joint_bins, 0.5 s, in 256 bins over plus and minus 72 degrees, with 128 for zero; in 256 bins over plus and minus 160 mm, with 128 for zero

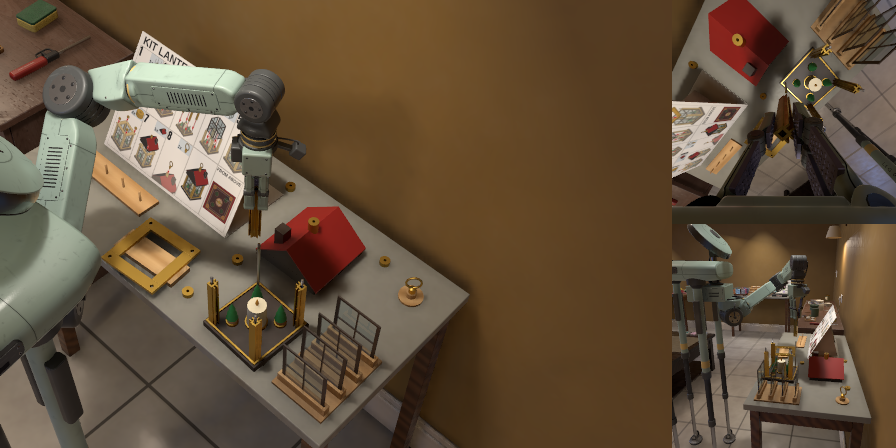R joints -35 119 66 102 56 105 -20, 599 -176 303, 0 1 -100, -85 -53 0, 21. Torso joints 617. Base. Camera -303 -812 1504, 59 30 -75, 54 -84 8

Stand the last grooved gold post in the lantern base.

130 128 130 130 129 126 124 25 128 128 128 128
